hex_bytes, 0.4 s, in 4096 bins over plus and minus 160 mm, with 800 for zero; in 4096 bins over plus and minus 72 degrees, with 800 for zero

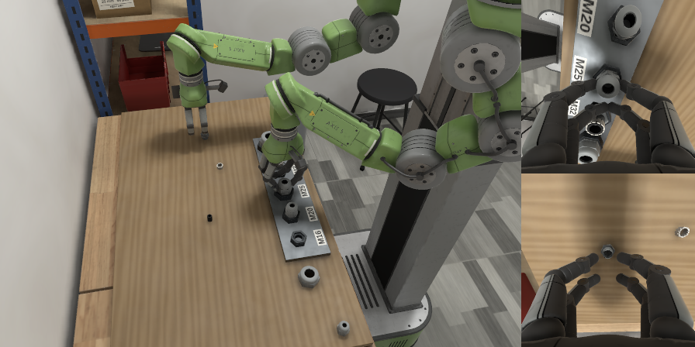R -170 770 922, 0 100 0, 18 0 -98, 25, tips 18 -21 147, 18 20 147, -18 20 147, -18 -20 147. L 59 773 721, 0 100 0, -90 0 -43, 27, tips 18 21 146, 18 -22 146, -18 -6 141, -18 6 142. Base. Camera 832, 1 72 69, 100 -1 0

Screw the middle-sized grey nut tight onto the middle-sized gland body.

800800800800800800CDA80080080080080080080080080080080080084175C8117F77FED40E68800800800800800800800800800800800800800800800
